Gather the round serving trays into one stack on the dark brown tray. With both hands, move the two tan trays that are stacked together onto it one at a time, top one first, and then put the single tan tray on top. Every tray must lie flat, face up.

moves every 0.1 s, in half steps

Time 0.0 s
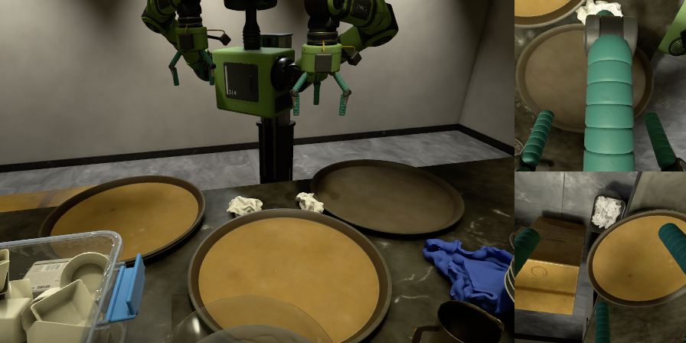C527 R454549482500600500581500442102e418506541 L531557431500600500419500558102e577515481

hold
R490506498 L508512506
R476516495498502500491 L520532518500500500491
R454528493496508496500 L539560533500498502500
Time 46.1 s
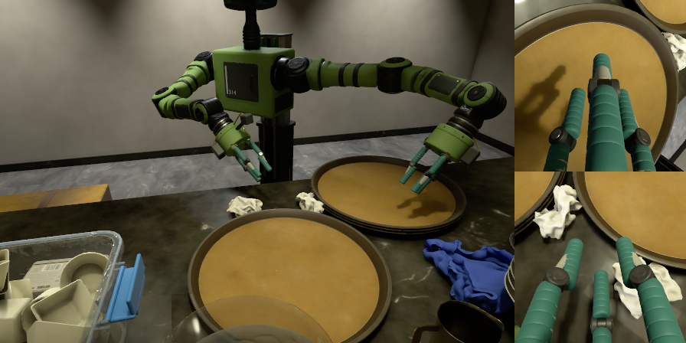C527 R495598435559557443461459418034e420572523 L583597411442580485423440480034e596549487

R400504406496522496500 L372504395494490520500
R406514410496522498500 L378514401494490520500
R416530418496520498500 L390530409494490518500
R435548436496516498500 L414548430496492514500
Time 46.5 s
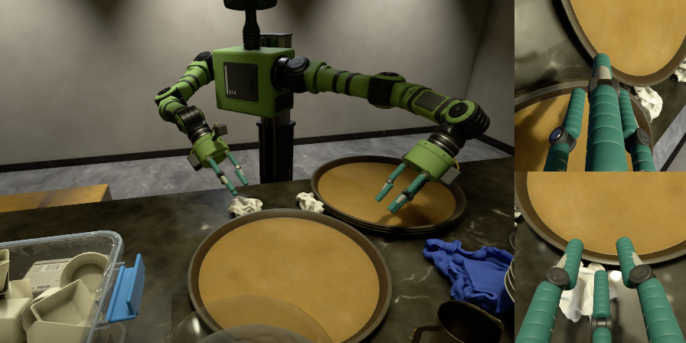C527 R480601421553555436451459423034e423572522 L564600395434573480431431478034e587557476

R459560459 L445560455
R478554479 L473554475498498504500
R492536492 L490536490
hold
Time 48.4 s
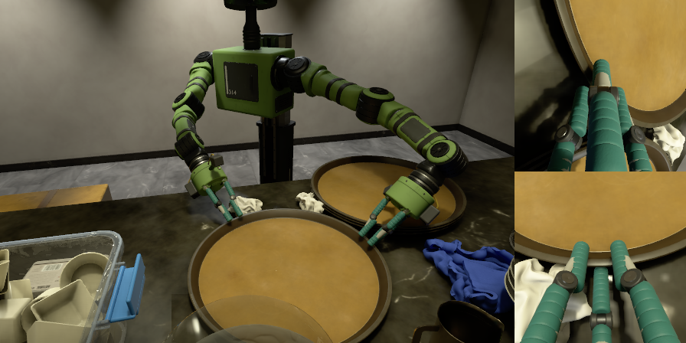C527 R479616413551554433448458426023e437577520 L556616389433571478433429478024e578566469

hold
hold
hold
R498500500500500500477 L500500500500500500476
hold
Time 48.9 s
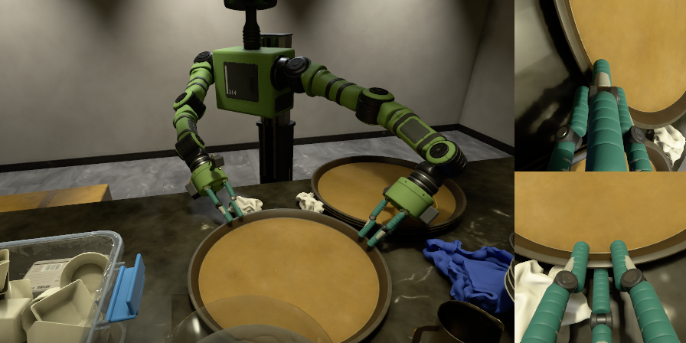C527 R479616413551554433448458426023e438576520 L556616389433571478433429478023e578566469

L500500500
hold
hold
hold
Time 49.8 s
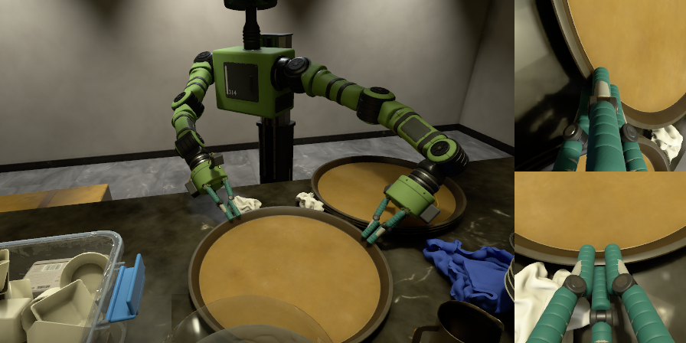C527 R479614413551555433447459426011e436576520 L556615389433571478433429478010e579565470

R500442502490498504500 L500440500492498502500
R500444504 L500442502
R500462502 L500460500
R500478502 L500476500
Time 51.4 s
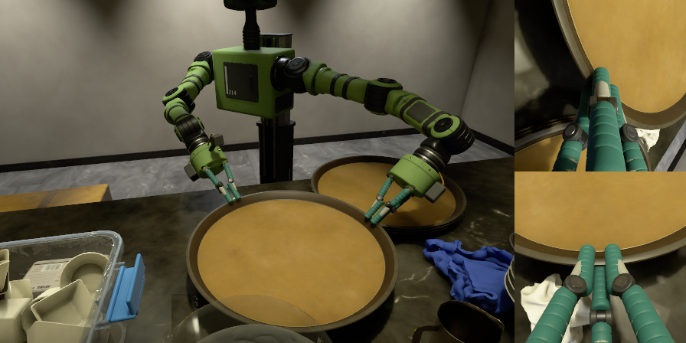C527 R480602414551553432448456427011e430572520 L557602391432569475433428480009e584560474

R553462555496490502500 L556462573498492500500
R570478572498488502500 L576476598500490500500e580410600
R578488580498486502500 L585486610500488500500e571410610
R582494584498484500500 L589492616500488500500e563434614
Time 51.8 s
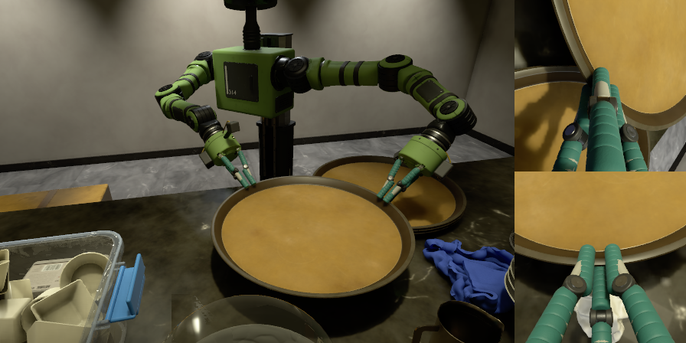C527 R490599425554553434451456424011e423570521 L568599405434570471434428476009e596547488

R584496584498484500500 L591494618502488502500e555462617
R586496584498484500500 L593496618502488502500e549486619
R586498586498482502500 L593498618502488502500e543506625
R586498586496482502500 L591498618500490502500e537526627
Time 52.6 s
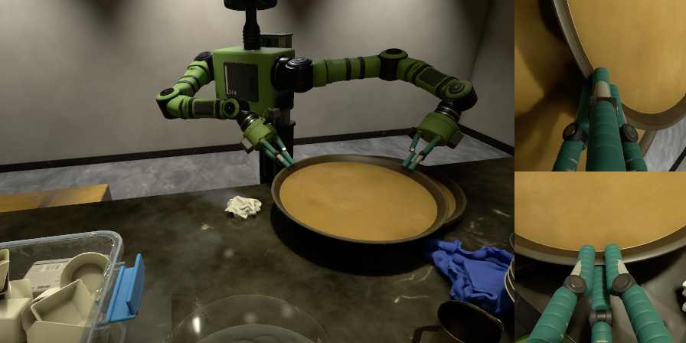C527 R518599451562554443462457418011e423573522 L598598442439570463438429467009e609547527

R588498584496484500500 L589498618500488502500
R590498584496484500500 L589496618500488500500
R588500582496484500500 L589498616500488500500
R586508580496484502500 L585506612500490500500
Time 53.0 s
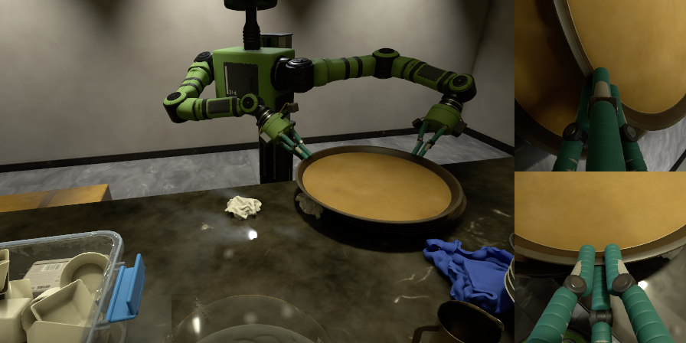C527 R532599464566553447467457416011e429577521 L612598461442570459441429462009e608549541

R580520574498484502500 L580520602500490502500
R561540555 L560540577
R539554537498490500500 L539554551500496500500
R520554518 L517552524e500524504
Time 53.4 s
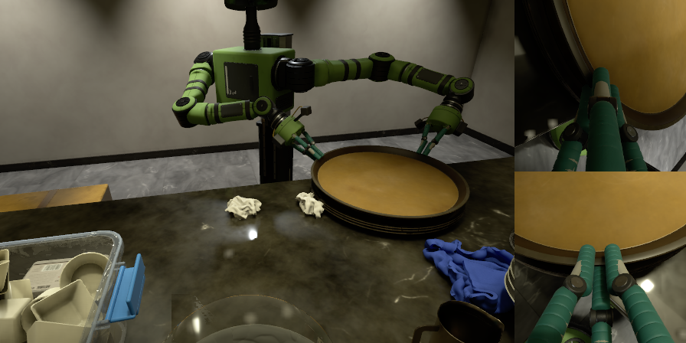C527 R541605472568554451472457414011e436581522 L622605473443570456443428459009e607552548

R508542508 L506542510e502516496
R502528504498496500500 L500528502502502500500
R500518504500496500500 L498520500
R500510502 L498510498502502500500
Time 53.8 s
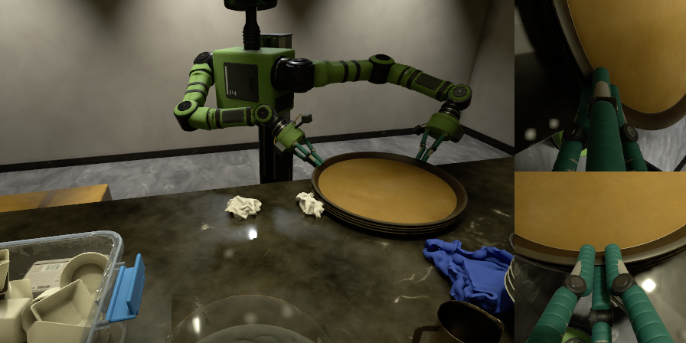C527 R542610473568554451472458414011e436585523 L622610474444570457443429459009e607554548

L498506498
hold
hold
hold
R502498500498498500511 L500502498502500502513
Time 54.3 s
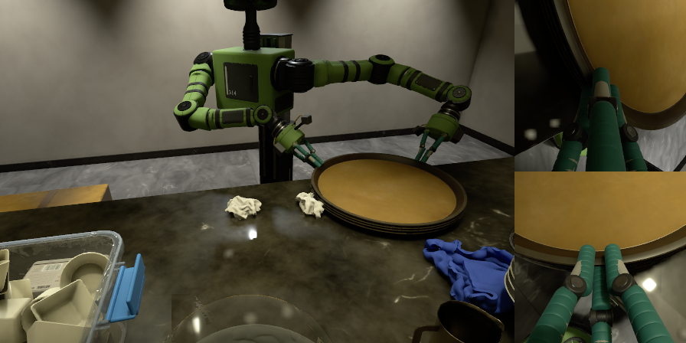C527 R541611473569555452473458414011e436585523 L622610474444571457443429459009e607555548

hold
hold
hold
R498500500500500500508 L502500498500502500507
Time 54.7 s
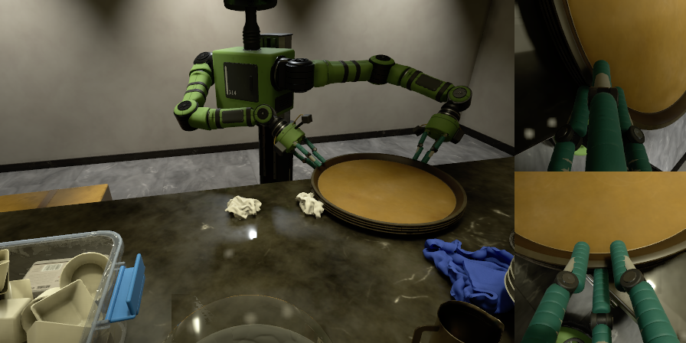C527 R542611473569554452473457414022e436584523 L622610474443570457443429458022e607555547

R492490504 L506488502
R486476510502500500514 L510470506500500500514
R478454515 L516448512
R472438519502500500521 L520430518502500500522
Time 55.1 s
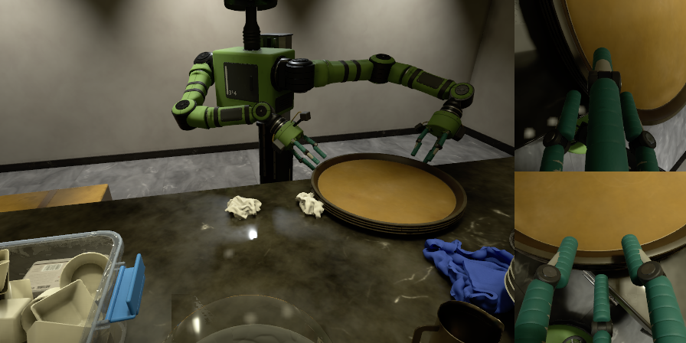C527 R541609474569554452473458413045e434583523 L623608474443570458443429459044e607553547

R471416521e468452489 L522410519
R474402519500500500528 L522396517502500500528
R482404514 L516398510500500500500
R488418510 L510414508
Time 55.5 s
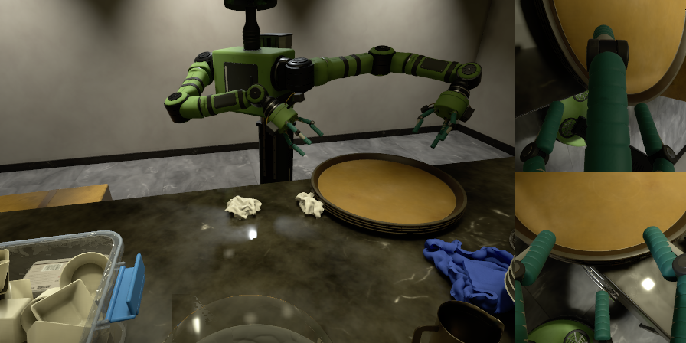C527 R536595477569554452473458413081e430576521 L626594477443571458443429458081e606546547

R494446504 L504446504
L502472500
hold
L500498498
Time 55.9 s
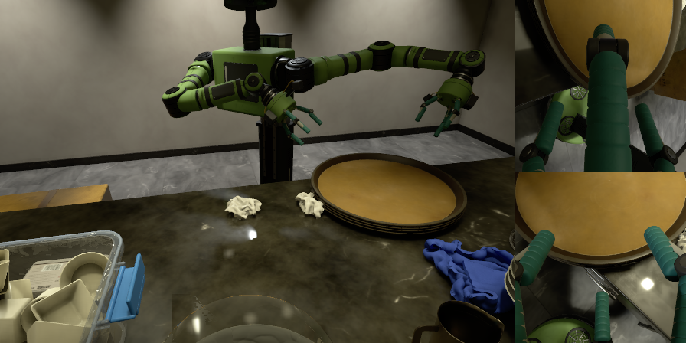C527 R535587478569554452473458413083e429572520 L627585478443571458443429458082e606543547

hold
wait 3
R500502498 L502502500
hold
hold
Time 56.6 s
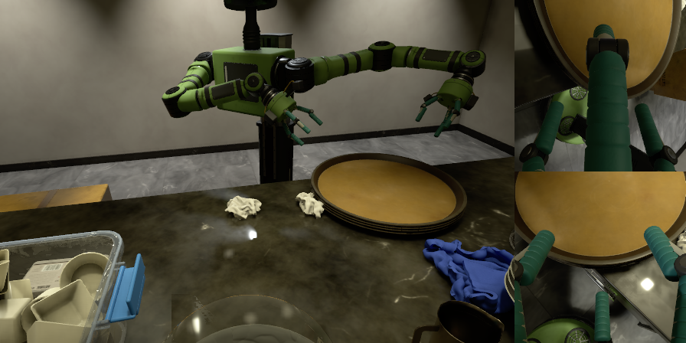C527 R535587477569554452473458413083e429572520 L627585478443571458443429458082e606543547

L500502500
hold
hold
hold
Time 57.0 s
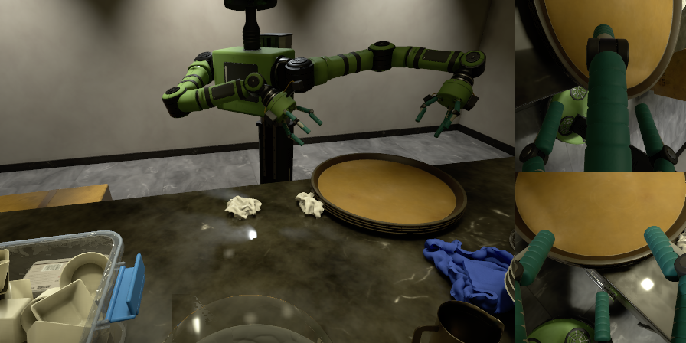C527 R535587477569554452473458413083e429572520 L627585478443571458443429458082e606544547

hold
hold
hold
hold
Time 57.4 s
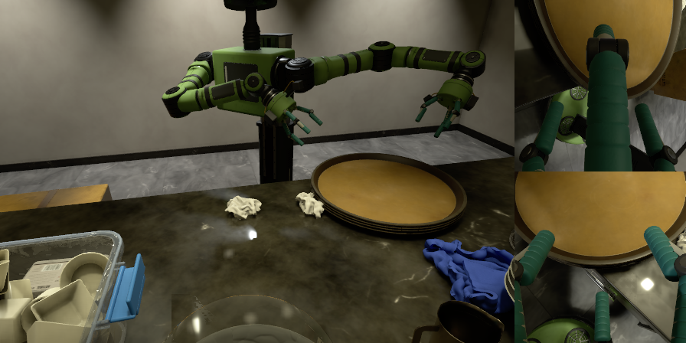C527 R535587477569554452473458413083e429572520 L627585478443571458443429458082e606544547

done
